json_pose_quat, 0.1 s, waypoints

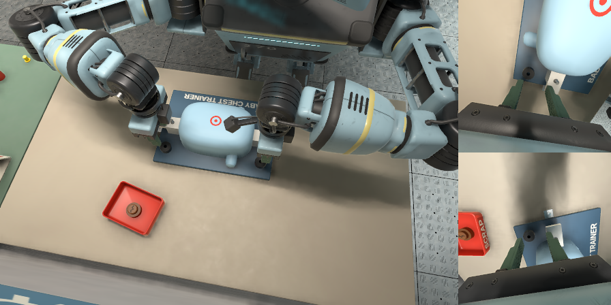R 397 -260 78, 1 -1 -100, -100 1 -1, 46. L 400 6 78, 0 0 -100, -100 1 0, 46. Base. Camera 692 -25 741, -37 -8 -92, -17 99 -2
{"right": {"position": [0.397, -0.260, 0.078], "rotation": [0.001, -0.704, 0.710, -0.005], "gripper": 0.046}, "left": {"position": [0.400, 0.006, 0.078], "rotation": [0.000, -0.704, 0.710, 0.002], "gripper": 0.046}, "base": [0.000, 0.000, 0.000]}

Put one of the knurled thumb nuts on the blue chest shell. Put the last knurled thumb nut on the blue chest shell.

{"right": {"position": [0.414, -0.257, 0.056], "rotation": [0.004, -0.705, 0.710, -0.004]}, "left": {"position": [0.417, 0.001, 0.056], "rotation": [0.004, -0.705, 0.709, 0.002]}, "base": [-0.001, 0.000, 0.000]}
